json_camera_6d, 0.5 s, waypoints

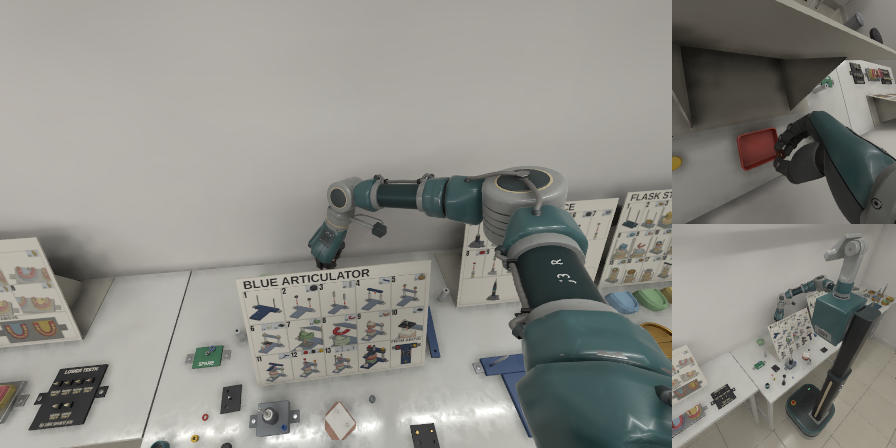R -5 97 738, 12 40 91, -63 74 -24, 7, tips 15 36 124, 24 58 125, 6 58 125, -10 43 55, -22 42 51. Base. Head -6 49. Camera 758, 0 -66 -75
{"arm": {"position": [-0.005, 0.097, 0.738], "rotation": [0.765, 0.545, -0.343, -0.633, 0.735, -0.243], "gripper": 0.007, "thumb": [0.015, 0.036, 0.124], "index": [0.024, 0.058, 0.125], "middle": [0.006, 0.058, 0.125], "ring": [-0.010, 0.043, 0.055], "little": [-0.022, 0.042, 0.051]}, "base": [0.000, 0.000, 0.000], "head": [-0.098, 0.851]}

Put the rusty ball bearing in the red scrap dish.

{"arm": {"position": [-0.011, 0.143, 0.792], "rotation": [0.765, 0.547, -0.340, -0.633, 0.736, -0.241], "gripper": 0.000, "thumb": [0.015, 0.047, 0.120], "index": [0.023, 0.054, 0.124], "middle": [0.006, 0.051, 0.122], "ring": [-0.011, 0.044, 0.055], "little": [-0.022, 0.042, 0.051]}, "base": [0.000, 0.000, 0.000], "head": [-0.098, 0.851]}
